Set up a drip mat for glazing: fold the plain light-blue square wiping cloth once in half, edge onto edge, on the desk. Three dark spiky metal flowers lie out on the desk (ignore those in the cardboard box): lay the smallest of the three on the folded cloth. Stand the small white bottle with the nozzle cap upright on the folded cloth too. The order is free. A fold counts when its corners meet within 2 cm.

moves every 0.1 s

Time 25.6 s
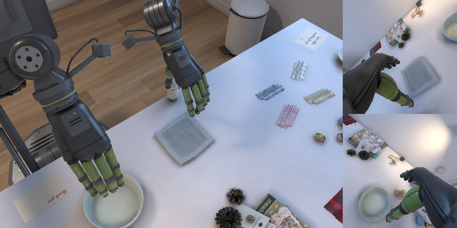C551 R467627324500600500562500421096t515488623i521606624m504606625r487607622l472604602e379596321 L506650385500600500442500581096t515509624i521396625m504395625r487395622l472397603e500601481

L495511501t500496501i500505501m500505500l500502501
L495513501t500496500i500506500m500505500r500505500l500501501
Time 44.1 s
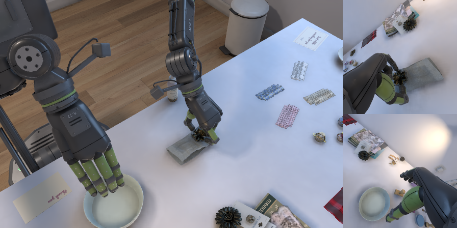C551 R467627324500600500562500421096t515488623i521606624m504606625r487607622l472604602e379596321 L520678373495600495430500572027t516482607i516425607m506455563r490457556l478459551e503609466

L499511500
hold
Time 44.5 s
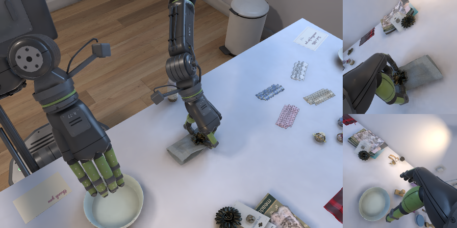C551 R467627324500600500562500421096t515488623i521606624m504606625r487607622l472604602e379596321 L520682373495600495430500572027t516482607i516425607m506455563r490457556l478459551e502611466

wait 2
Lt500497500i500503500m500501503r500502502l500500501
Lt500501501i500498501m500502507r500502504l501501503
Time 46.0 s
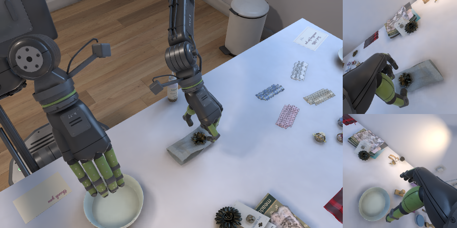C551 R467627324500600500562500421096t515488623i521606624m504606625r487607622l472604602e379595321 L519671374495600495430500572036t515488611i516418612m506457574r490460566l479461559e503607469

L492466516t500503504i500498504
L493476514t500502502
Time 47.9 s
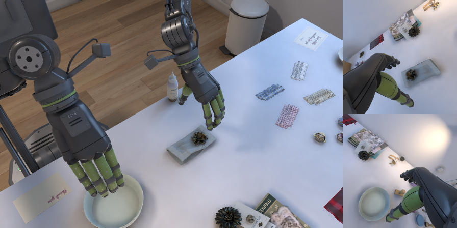C551 R467627324500600500562500421096t515488623i521606624m504606625r487607622l472604602e379596321 L517660380495600495431500573096t515510624i521396625m505396625r487396622l473400604e501602476

L492483513501508499500t500499501i500503501m499500500
L490476518501512498500t500495501i500505501m500502500r500506500l500503502
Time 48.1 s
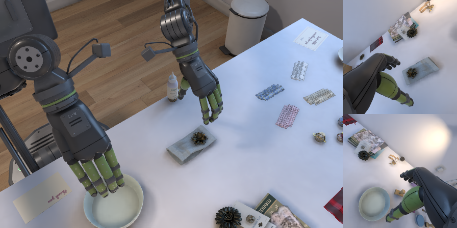C551 R467627324500600500562500421096t515488623i521606624m504606625r487607622l472604602e379596321 L515655383496600496437500578096t515509624i521399626m504397625r487399622l472400605e501601479

L488472521502515498500t500495500i500504500m500505500l500502501
L487471524502516498500m500505500r500505500l500504502
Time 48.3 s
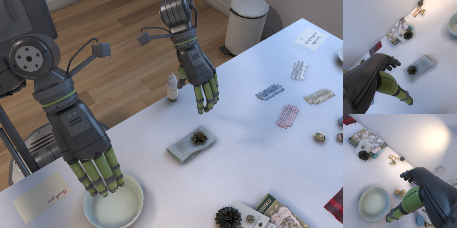C551 R467626324500600500562500421096t515488623i521606624m504606625r487607622l472604602e379596321 L513649388498600498447500585088t515505624i521404626m504400625r487402622l472402606e499599485

L486473527502516498500i500502499m500505500r500504500
L484478530501514498500t500492500i500503500m500505500r500505500l500504502
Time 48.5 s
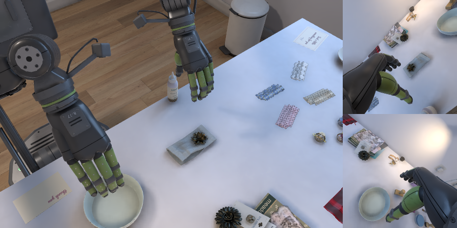C551 R467627324500600500562500421096t515488623i521606624m504606625r487607622l472604602e379596321 L510644394499600499457500590084t515502626i521405625m504403625r487405622l472404607e496598491

L481487536501508499500i500504500m500505500r500505500l500504502
L481496540t500493499i500505500m500505500r500505500l500504502
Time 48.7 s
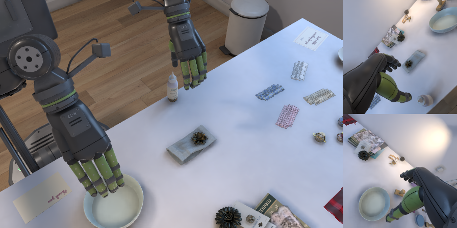C551 R467627324500600500562500421096t515488623i521606624m504606625r487607622l472604602e379596321 L506642403500600500461501592075t515497625i521407626m504406625r487408622l472407608e492598498

L483507537t500497500i500504500m500505500r500505500l500504501
L486513528t500496500i500504500m500505500r500504500l500503501
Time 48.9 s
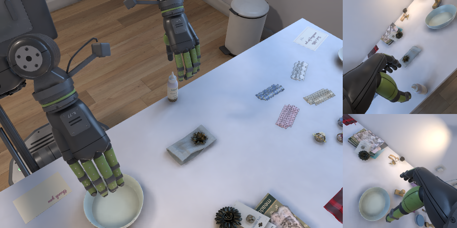C551 R467626325500600500562500421096t515488623i521606624m504606625r487607622l472604602e379596321 L503644410500600500461501592070t515495625i521410625m504409625r487411622l472410609e486597506

L492514515i500504500m500505500
L496511505t500497500i500502500m500501500
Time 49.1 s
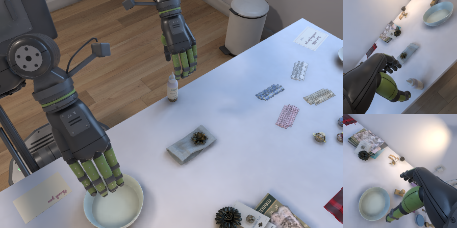C551 R467626324500600500562500421096t515488623i521606624m504606625r487607622l472604602e379596321 L501647413500600500461500592065t515493625i521412625m504412625r488413622l472411609e483597510

L499506500t500501500m500501500
Lt500498500i500502500m500501500
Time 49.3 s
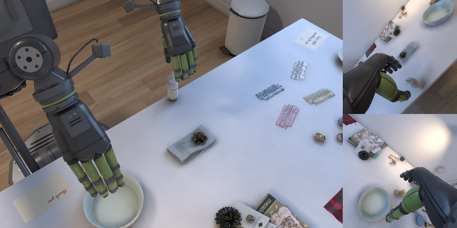C551 R467627324500600500562500421096t515488623i521606624m504606625r487607622l472604602e379596321 L502649412500600500461500592065t515493625i521413625m504412625r488413622l472411609e483597510

Lt500501500i500501500
Lt500497500i500501500
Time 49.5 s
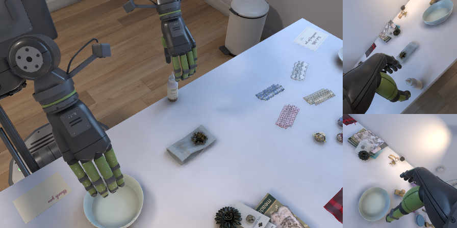C551 R467627324500600500562500421096t515488623i521606624m504606625r487607622l472604602e379596321 L502649413500600500461500592064t515492625i521414625m504413625r488413622l472411609e483597510

L498500500t500501500
L497504501
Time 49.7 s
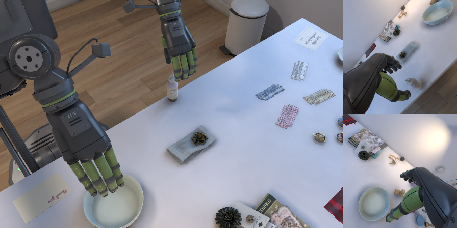C551 R467627324500600500562500421096t515488623i521606624m504606625r487607622l472604602e379596321 L501649413500600500461500592063t515492625i521414625m504413625r488413622l472411609e483597510

L496510501t500501500i500501500m500501500r500501500
L495518502
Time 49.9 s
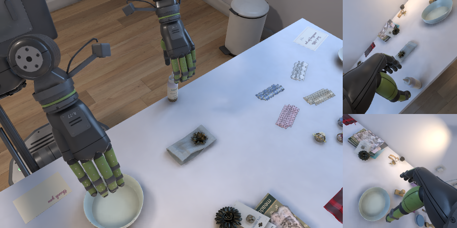C551 R467627324500600500562500421096t515488623i521606624m504606625r487607622l472604602e379596321 L501651413500600500461500592064t515492625i521414625m504413625r488413622l472411609e483597510

L495525502i501500500r500504500l500504500
L496527501t500495500i500502500m500501500r500503500
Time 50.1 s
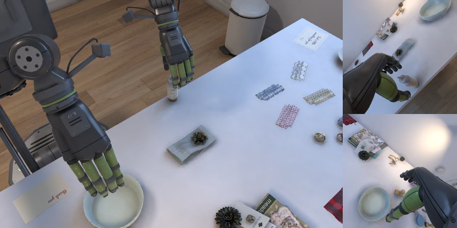C551 R467627324500600500562500421096t515488623i521606624m504606625r487607622l472604602e379596321 L500658413500600500461500592063t515492625i521414625m504414625r488415622l472414610e483597510

L497525500t500496500i500505500m500505500r500505500l500504500
L498518500t500496500l500502500
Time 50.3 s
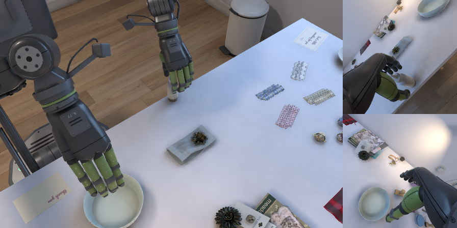C551 R467627324500600500562500421096t515488623i521606624m504606625r487607622l472604602e379596321 L500663413500600500461500592057t515489625i521417625m504417626r488418622l472416609e484597509

L499511501t500499500i500501500m500501500
Lt500494500i500502500m500501500
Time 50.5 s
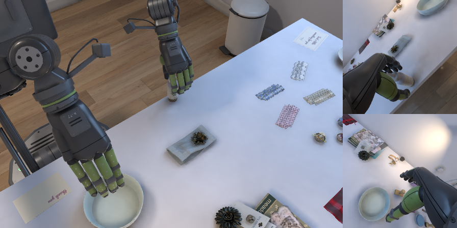C551 R467627324500600500562500421096t515488623i521606624m504606625r487607622l472604602e379596321 L500666413500600500461500592055t515488625i521418625m504418625r488419622l472417609e484597508

L499500500t500501500i500501500
Lt500496500i500503500m500503500
Lt500501500i500501500m500502500
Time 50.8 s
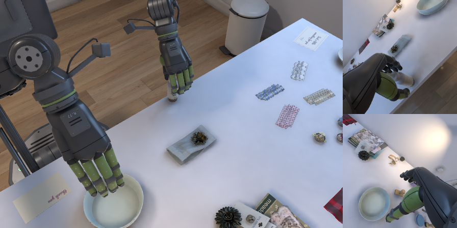C551 R467627324500600500562500421096t515488623i521606624m504606625r487607622l472604602e379596321 L500666413500600500461500592053t515486625i521420625m504418626r488419622l472417609e484597508

Lt500492500i500508500m500508500r500508500l500507500
Lt500489500i500512500m500512500r500512500l500511500
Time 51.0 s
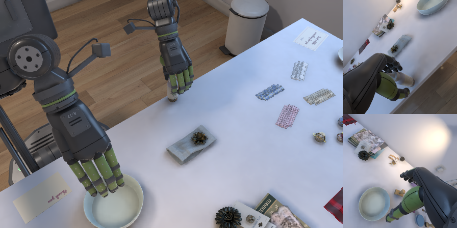C551 R467627324500600500562500421096t515488623i521606624m504606625r487607622l472604602e379596321 L500666413500600500461500592048t515485625i521422626m504421626r488421622l472418610e484597508

Lt500489500i500512500m500512500r500512500l500510500
Lt500489500i500513500m500513500r500512500l500511500
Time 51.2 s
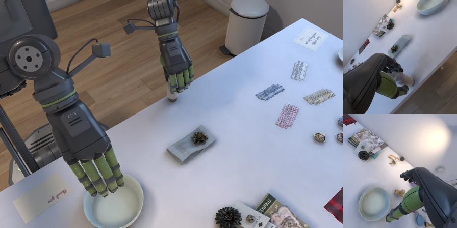C551 R467627324500600500562500421096t515488623i521606624m504606625r487607622l472604602e379596321 L500666413500600500461500592031t515477625i521431626m504430626r488430622l472426610e484597508

Lt500490500i500506500m500506500r500505500l500511500
Lt500499499i500501499m500501499r500507500l500507500
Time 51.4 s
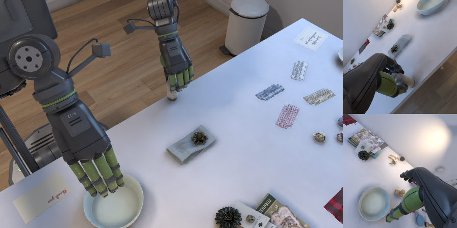C551 R467627324500600500562500421096t515488623i521606624m504606625r487607622l472604602e379596321 L500666413500600500461500592025t515475625i521435626m504434626r488435622l472433610e484597508

Lt500494498i500502499m500501499l500505500
Lt501491497i500505498m500503498
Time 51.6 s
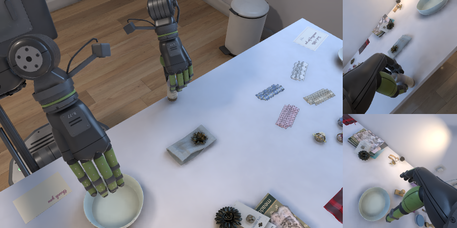C551 R467627324500600500562500421096t515488623i521606624m504606625r487607622l472604602e379596321 L500666413500600500461500592026t515475625i521434625m504433626r488438622l472436610e484597508

Lt501488497i500506499
Li500507498m500504498
